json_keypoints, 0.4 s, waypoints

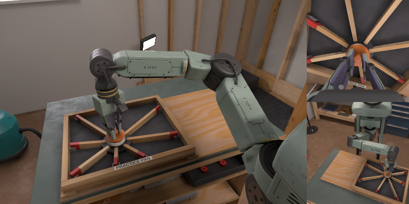R 676 197 87, 0 0 -100, 15 -99 0, 18. Base. Camera 157 365 545, 71 -45 -55, -55 -83 -3
{"arm": {"points": [676.6, 197.7, 206.8, 673.2, 216.3, 86.8, 678.8, 178.7, 86.9]}, "base": [0.0, 0.0, 0.000]}

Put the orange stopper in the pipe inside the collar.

{"arm": {"points": [677.1, 197.6, 198.0, 674.3, 207.4, 78.0, 677.4, 187.5, 78.0]}, "base": [0.1, 0.0, 0.000]}
